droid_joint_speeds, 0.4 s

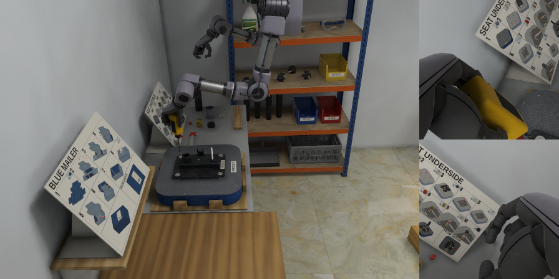R joints -14 25 134 16 -80 17, 389 -331 417, 0 0 -100, 100 1 0, 11, tips 15 28 108, 22 64 110, 5 43 74, -11 40 66, -27 38 59. L joints 7 3 98 26 -75 -39, 495 216 294, 1 -1 -100, -77 64 -1, 36, tips 16 -22 124, 23 -73 126, 5 -73 125, -12 -66 122, -32 -67 109. Torso joints 727. Base. Camera 201 1747 1143, 8 -85 -52, -100 -5 -7

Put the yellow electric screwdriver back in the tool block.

[0.00, 0.00, 0.00, 0.00, 0.00, 0.00, 0.88, 0.000, 0.000, 0.000, 0.000, 0.000, 0.000, 0.000, 0.000, 0.000, 0.000, 0.000, 0.000, 0.000, 0.000, 0.000, 0.12, 0.02, 0.15, -0.08, -0.21, 0.26, 0.79, 0.000, 0.000, 0.000, 0.000, 0.000, 0.000, -0.002, -0.002, 0.002, 0.000, 0.000, 0.000, 0.000, 0.000, 0.000, 0.000, 0.000, 0.000, 0.000]
